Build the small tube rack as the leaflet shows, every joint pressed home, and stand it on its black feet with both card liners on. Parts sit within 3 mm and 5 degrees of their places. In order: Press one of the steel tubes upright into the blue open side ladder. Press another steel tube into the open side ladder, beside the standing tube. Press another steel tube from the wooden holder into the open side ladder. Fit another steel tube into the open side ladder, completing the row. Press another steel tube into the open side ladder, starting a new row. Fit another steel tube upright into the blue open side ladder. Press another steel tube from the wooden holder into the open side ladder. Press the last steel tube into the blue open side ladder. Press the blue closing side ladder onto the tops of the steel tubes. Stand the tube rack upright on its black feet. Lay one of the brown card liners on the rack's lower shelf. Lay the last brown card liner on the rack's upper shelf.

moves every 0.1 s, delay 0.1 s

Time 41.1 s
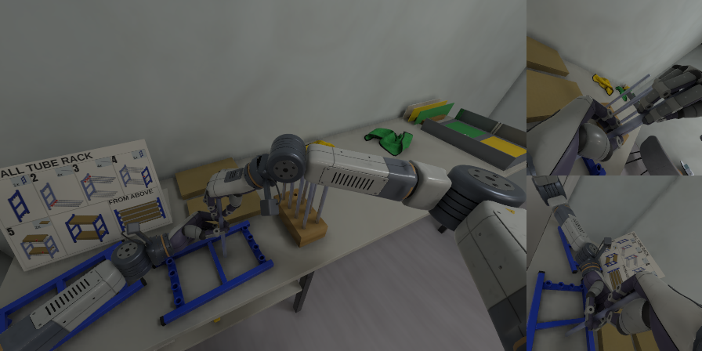C541 R475601332479597508403478508002t515539624i524556626m507558626r491541557l479540552e589568312 L475618332599502490490497401000t516461623i523448624m506449624r490457556l478458551e382611243

Lt500504500i500496500m500496500
Lt500511500i500487500m500486500r500501502l500501501
Rr500501499l500501500 Lt500515500i500483500m500481500r500502506l501502505
Lt500509501i500488501m500487501r500501504l500501504
Lm500495501r500503504l501502504
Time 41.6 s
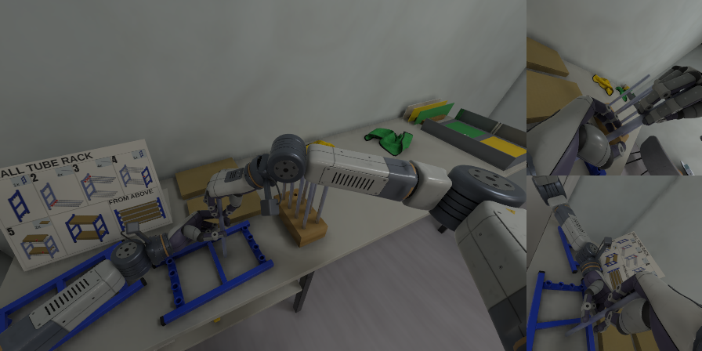C541 R475601332479597508403478508002t515539624i524556626m507558626r490542556l478542551e589568312 L474618333599502490490498401027t515475623i524433625m506432624r490458560l478460554e382610243

Lr500502504l501501504
Lr500501505l501500504
hold
hold
Ll500500501
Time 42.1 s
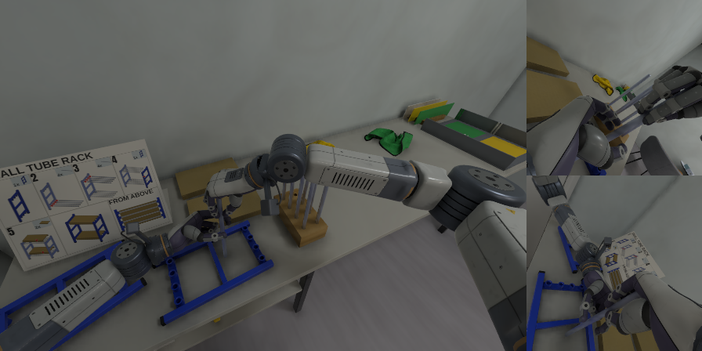C541 R475601332479597508403478508002t515539624i524556626m507558625r490543556l478542551e589568312 L474618333599502490490498401031t516476624i524430626m506430625r490460566l479461559e382610243

hold
L494500501
L484500502
L472498501501500502500
L465496498502502506500
L461493494504503512500e474467493
L460491491506504516500e471458494
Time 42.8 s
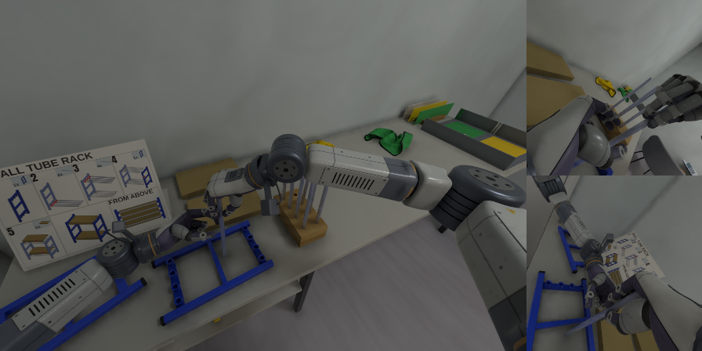C541 R475601332479597508403478508002t515539624i524556626m507557625r490543556l478542551e589568312 L465617332599506489489498401031t516476624i524430626m506430625r490460566l479461560e378607241

R500495500 L460489489507505518500
R500483500 L461490488507506519500
R500471500t503510497i498491497m499495498 L460490488507506519500
R499465499 L460490487507506519500
R494469494500499500500t502509497i498493497m500496498 L462490487507505519500e485454488
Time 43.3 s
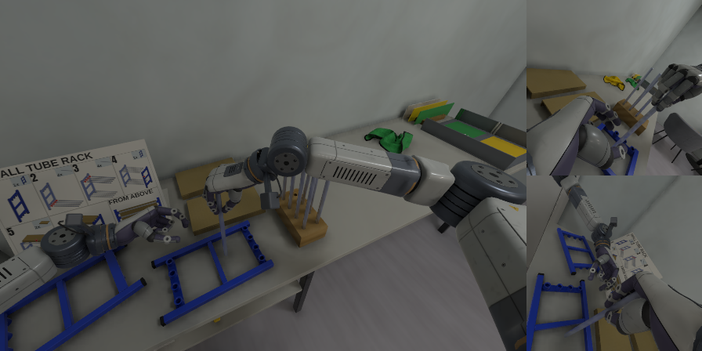C541 R476595332479597508403478508002t515539624i524555626m506557625r490543556l478542551e589565312 L445614327592536484481505402031t516476624i524430626m506430625r490460566l479461560e366585236

R486477485500497500500t502507498i498494498m500497499 L464490487507505518500e490462486
R478488476499495500500 L466491487507506517500e496481482
R473494471500493500500 L467492485507506518500e501501475
R470499467500492500500m500497498 L466493482507505519500e505513472
R469500466500492500500 L467493480507505519500
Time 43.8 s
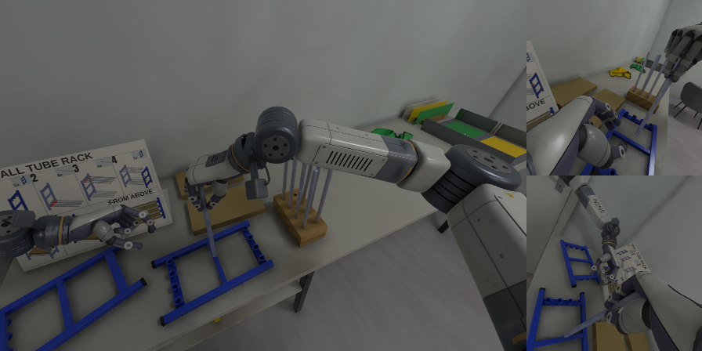C541 R468585324479597506402478503002t516538624i524555626m506557626r490543556l478542551e582559315 L427610320574564482470509405030t516476624i524430626m506430625r490460566l479461560e362571228

R469500466500493500500 L468493478507506519500
R469500466500493500500 L469494478507506519500
R469501467500493501500e467496505 L469495478507505519500
R471504469500493501500 L470495477507505519500
R476509475500494500500 L470495477507506519500
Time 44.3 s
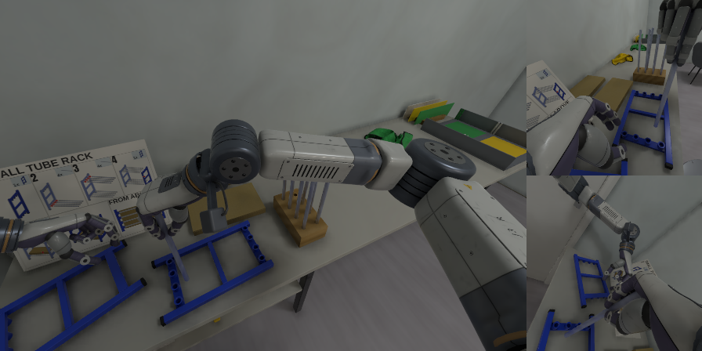C541 R453585307478597503403478490002t516538624i524555626m506557625r490543556l478542551e567558319 L411608310548587486459508409030t516476624i524430626m506430625r490460566l479461560e365579215

R486516484500496500500 L471495477507506519500
R494517493 L471496477507506519500
R499512499 L471496476507506520500
L473496478506505518500e512512482
R500500500 L476497481505504516500e513517487
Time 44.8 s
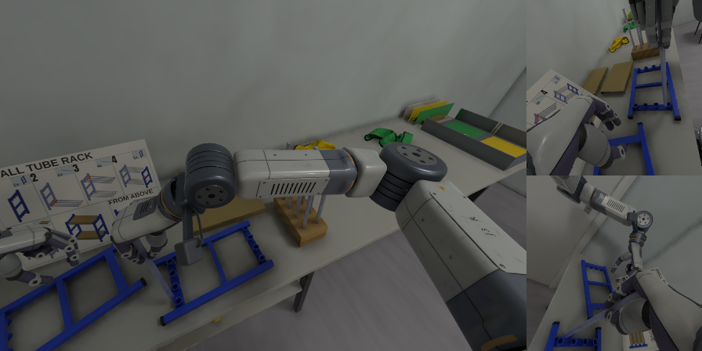C541 R446591300478597502404478485002t516538624i524555626m506557625r490543556l478542551e560561319 L396607299520598494450505413030t516476624i524430626m506430625r490460566l479461560e371585204

L483498486504503511500e510513491
L491499493502502506500
hold
hold
Rt501508497m500498499
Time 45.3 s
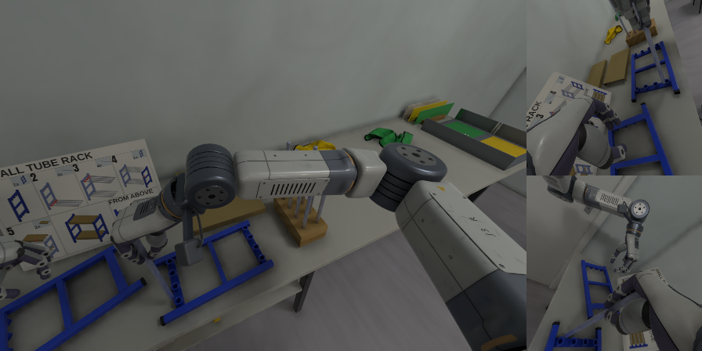C541 R446591300478597502404478485002t516538624i524555626m506557625r490543556l478542551e560561319 L387606292500600500445500417030t516476624i524430626m506430625r490460566l479461560e375589200

R501500500
R506502499
R512504498
R511505498
R506504498
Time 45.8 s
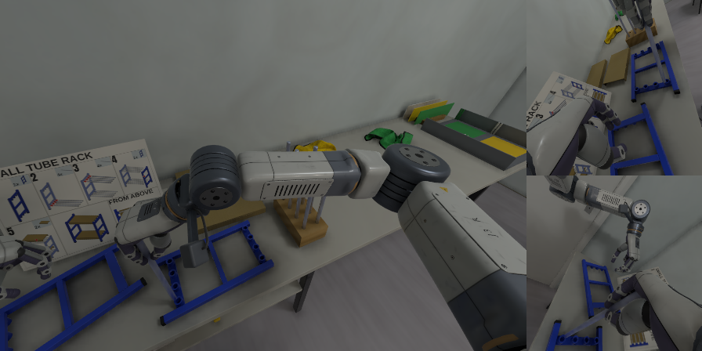C541 R449592299478597502404478485002t515539624i524555626m506558626r490543556l478542551e563562319 L387606293500600500445500417030t516476624i524430626m506430625r490460566l479461560e375589200

R501505500
R499506500
R497507501499500499500
R495507501499500497500
R492509502499500496500
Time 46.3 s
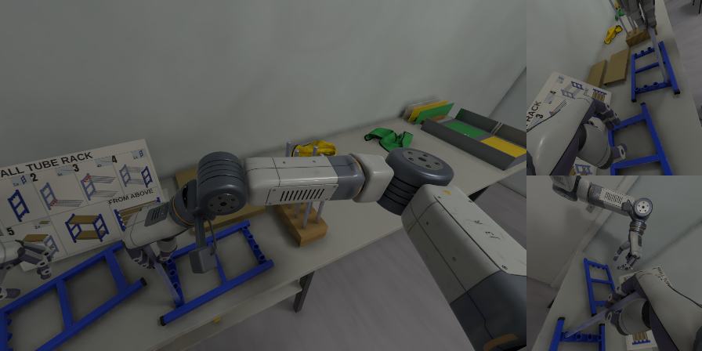C541 R450595299478597502404478485002t515539624i524555626m506558626r490543556l478542551e564563319 L387606293500600500445500417030t516476624i524430626m506430625r490460566l479461560e375589200

R490511501499500495500
R493516501
R497520501
R501526501t502509497i498493497m500497499
R501529501t501511497i498495498m500495498e502510499
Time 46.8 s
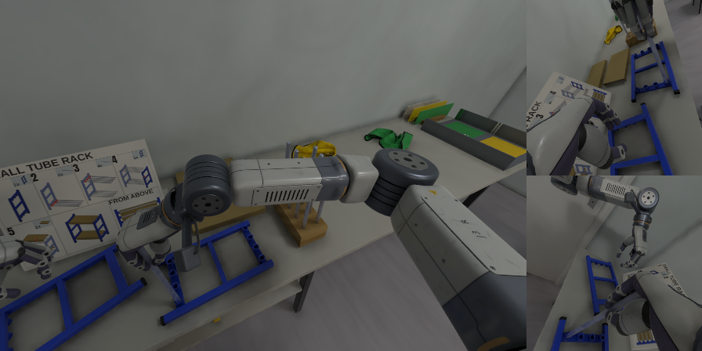C541 R446598300482598501403482485002t515538624i524553626m506557625r490543556l478542551e558564319 L387606293500600500445500417030t516476624i524430626m506430625r490460566l479461560e375589200

R500530502e501509499
Rt502512496e500512498
hold
hold
hold
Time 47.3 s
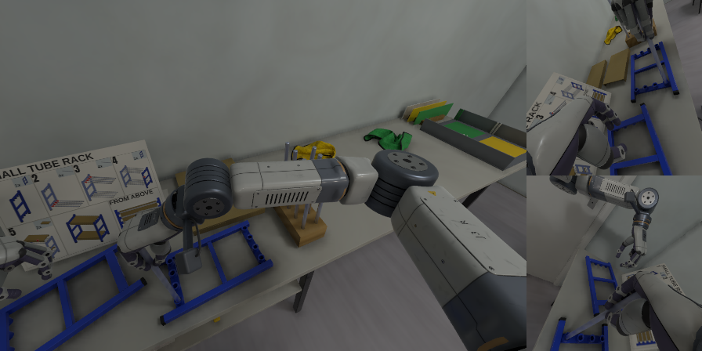C541 R446599300481598501403481485002t514538624i523553625m506557625r490543556l478542551e558564320 L387606293500600500445500417030t516476624i524430626m506430625r490460566l479461560e374589201

Rt501507498i500497499m500497499
Rt500501500i500499500m500499500
Rt500498500i500502500m500502500
Rt500497500i500504500m500504500
Rt500493500i500511500m500508500r500499501l500499501
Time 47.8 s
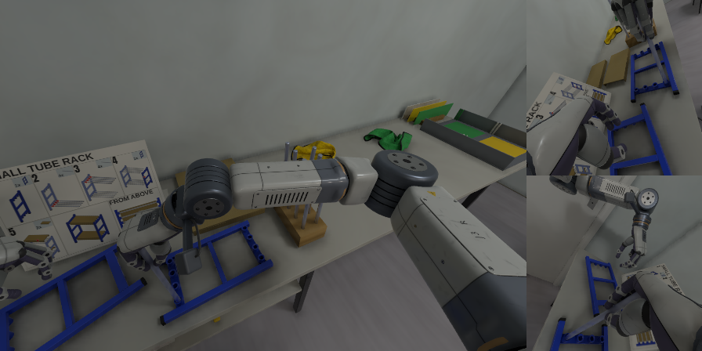C541 R445599300480598501403481485006t514535625i524554625m506558625r490543556l478542551e558564320 L387606293500600500445500417030t516476624i524430626m506430625r490460566l479461560e374589201

Rt501492500i500513500m500508500r500499504l500500503
Rt501494500i500508500m500504500l500499504
Rt501498500r500499507l501497504
R502524503l501498504
R502509503m501500500r500499504l501499504
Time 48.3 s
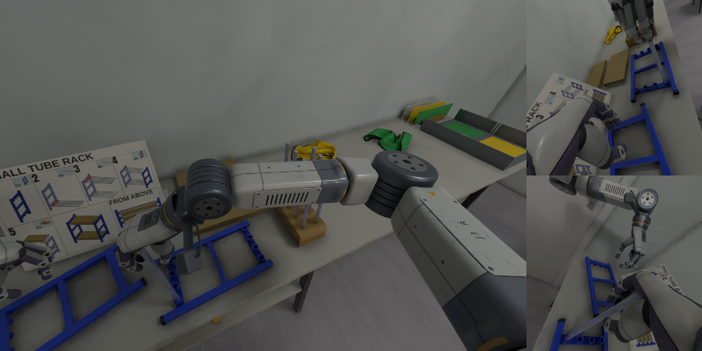C541 R445599300480598501403480485023t515528625i524566625m506565625r490541563l478539556e558565320 L387606293500600500445500417030t516476624i524430626m506430625r490460566l479461560e374589201

R501490503r500500502l500500502
R500468502l500500502
R500447501r500500501
R501438499e495462501 Le500500500
R504442502
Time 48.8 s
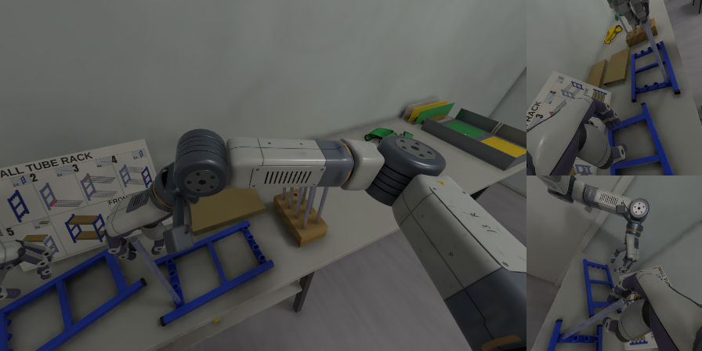C541 R447585300483599501402484485023t515528625i524566625m507565625r490540566l478539560e558558319 L387606293500600500445500417030t516476624i524430626m506430625r490460566l479461560e375589199

R511451512500502500500
R521464524500504500500
R532482536500505501500
R539496542500506501500
R542503545500507501500
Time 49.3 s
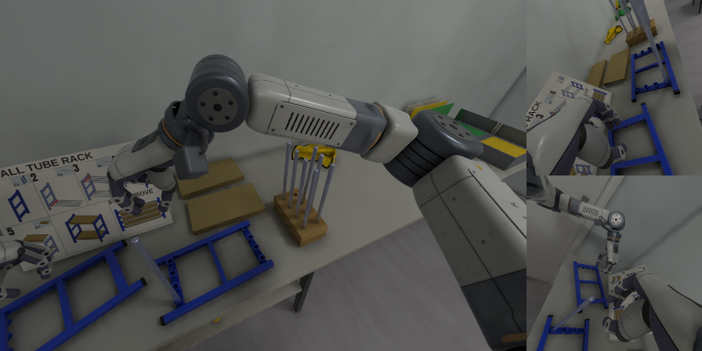C541 R456566310483598502402483490023t515528625i524566625m507565625r490540566l478539560e564547319 L387606293500600500445500417030t516476624i524430626m506430625r490460566l479461560e375589200

R541503544501507501500e539508493
R540503544501507501500
R540503544501506500500
R540503544500506500500
R540503544500507500500
